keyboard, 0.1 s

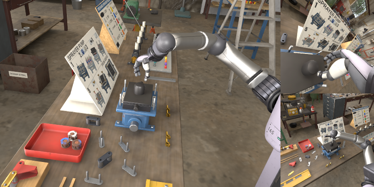R 46 474 912, 1 100 1, -62 0 78, 39, tips 13 14 105, 20 65 106, 5 65 106, -8 34 55. Base. Camera 677, 4 52 85, 100 -8 0

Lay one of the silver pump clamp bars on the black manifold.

> d4 w13 q4 x10 thumb 0 6 -1 index 0 -4 -1 middle 0 -4 -1 ring 0 0 -2
